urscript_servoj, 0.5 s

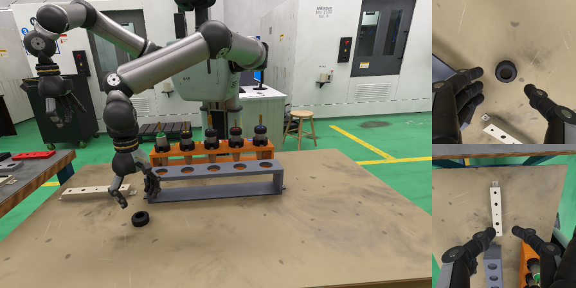R joints 131 29 -134 86 -70 36 -69, 598 -258 267, 0 1 -100, -87 -49 -1, 23, tips 0 -21 145, 23 103 129, 0 20 147, -23 103 129. L joints 102 0 -129 58 -63 31 -53, 652 60 87, -2 0 -100, 92 -40 -1, 62, tips 0 40 145, 23 -39 147, 0 -39 146, -23 -38 146. Torso joints 676. Base. Camera 1060 501 450, -85 -39 -36, -40 91 -5
servoj([2.2820, 0.4990, -2.3381, 1.5053, -1.2237, 0.6332, -1.2062]) # right
rq_move(208) # right
set_thumb([0.000, -0.021, 0.145]) # right
set_index([0.023, 0.103, 0.129]) # right
set_middle([0.000, 0.020, 0.147]) # right
set_ring([-0.023, 0.103, 0.129]) # right
servoj([1.7874, 0.0063, -2.2432, 1.0097, -1.0923, 0.5418, -0.9210]) # left
rq_move(130) # left
set_thumb([0.000, 0.040, 0.145]) # left
set_index([0.023, -0.039, 0.147]) # left
set_middle([0.000, -0.039, 0.146]) # left
set_ring([-0.023, -0.038, 0.146]) # left
set_torso([0.676])
set_base([0.000, 0.000, 0.0000])

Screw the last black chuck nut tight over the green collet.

servoj([2.2817, 0.4987, -2.3383, 1.5043, -1.2237, 0.6341, -1.2069]) # right
set_thumb([0.000, -0.022, 0.145]) # right
set_index([0.023, 0.102, 0.129]) # right
servoj([1.7792, 0.0164, -2.2351, 1.0172, -1.0838, 0.5204, -0.9019]) # left
rq_move(129) # left
set_middle([0.000, -0.040, 0.147]) # left
set_ring([-0.023, -0.039, 0.146]) # left
set_base([0.000, 0.000, -0.0003])
